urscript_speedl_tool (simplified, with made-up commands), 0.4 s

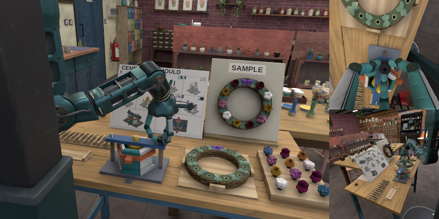R 7 387 713, 1 100 0, -52 1 -85, 24, tips 0 -18 152, 18 10 152, -19 11 152. Base. Camera 520, 1 37 93, 100 -4 0

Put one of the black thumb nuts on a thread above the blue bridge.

speedl(in_tool([-0.002, 0.003, 0.005, 0.00, 0.00, 0.00]), a=5)
rq_move(204)
set_thumb([0.000, -0.019, 0.006])
set_index([0.026, 0.009, 0.008])
set_middle([-0.023, 0.015, 0.008])
set_base([0.000, 0.000, 0.000])
